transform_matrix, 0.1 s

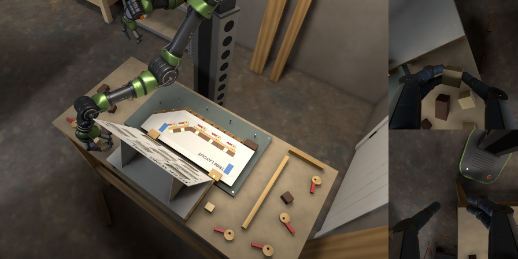R 258 -261 77, 0 0 -100, -41 91 0, 48, tips 0 -33 145, 12 32 146, -12 32 146. L 684 283 61, -23 19 -96, 96 -11 -25, 28, tips 0 22 144, 12 -23 146, -12 -23 146. Base. Camera 659 974 1094, -29 -44 -85, -83 56 -1
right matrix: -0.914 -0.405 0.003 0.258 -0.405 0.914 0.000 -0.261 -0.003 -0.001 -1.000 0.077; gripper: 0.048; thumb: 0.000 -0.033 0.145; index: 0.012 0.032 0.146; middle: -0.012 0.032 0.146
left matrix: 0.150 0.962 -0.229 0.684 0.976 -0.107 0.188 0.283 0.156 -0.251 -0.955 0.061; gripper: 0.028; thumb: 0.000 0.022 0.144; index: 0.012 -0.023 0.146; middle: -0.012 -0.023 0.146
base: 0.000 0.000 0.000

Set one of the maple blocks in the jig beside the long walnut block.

right matrix: -0.914 -0.405 0.004 0.258 -0.405 0.914 -0.001 -0.262 -0.003 -0.003 -1.000 0.077; index: 0.012 0.033 0.146; middle: -0.012 0.033 0.146
left matrix: 0.167 0.959 -0.228 0.672 0.972 -0.121 0.204 0.257 0.168 -0.256 -0.952 0.089; gripper: 0.014; thumb: 0.000 -0.004 0.132; index: 0.012 -0.001 0.138; middle: -0.012 0.000 0.138
